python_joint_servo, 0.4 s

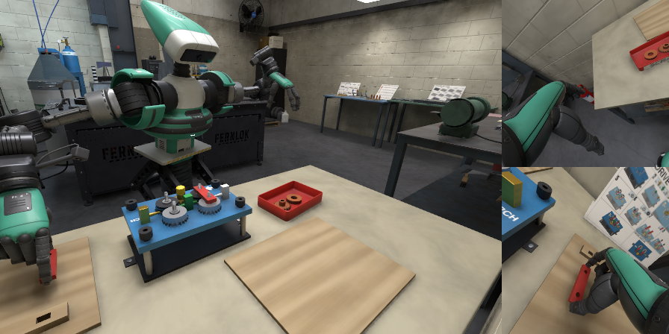R joints 122 127 -108 111 72 -60 9, 327 -607 49, 0 0 -100, 93 -37 0, 52, tips 15 1 125, 15 90 126, 7 45 63, -10 42 56, -22 42 51. L joints 91 78 -46 139 85 -97 57, 378 228 252, 1 0 -100, -100 0 -1, 96, tips 15 12 123, 21 -106 124, 4 -106 125, -13 -107 122, -28 -104 102. Torso joints 228. Base. Camera 822 -707 383, -49 79 -36, 84 54 3
right.servo_j([2.135, 2.213, -1.887, 1.935, 1.253, -1.045, 0.150])
right.gripper.move(0.052)
right.move_thumb(0.015, 0.001, 0.125)
right.move_index(0.015, 0.090, 0.126)
right.move_middle(0.007, 0.045, 0.063)
right.move_ring(-0.010, 0.042, 0.056)
right.move_little(-0.022, 0.042, 0.051)
left.servo_j([1.594, 1.356, -0.798, 2.424, 1.481, -1.691, 1.002])
left.gripper.move(0.096)
left.move_thumb(0.015, 0.012, 0.123)
left.move_index(0.021, -0.106, 0.124)
left.move_middle(0.004, -0.106, 0.125)
left.move_ring(-0.013, -0.107, 0.122)
left.move_little(-0.028, -0.104, 0.102)
torso.move(0.228)
base.move(0.000, 0.000, 0.000)

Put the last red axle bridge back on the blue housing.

right.servo_j([2.130, 2.208, -1.862, 1.937, 1.265, -1.066, 0.150])
right.gripper.move(0.037)
right.move_thumb(0.016, 0.017, 0.126)
right.move_index(0.016, 0.073, 0.126)
right.move_middle(0.007, 0.044, 0.063)
right.move_little(-0.022, 0.042, 0.050)
left.servo_j([1.595, 1.355, -0.797, 2.423, 1.482, -1.692, 1.001])
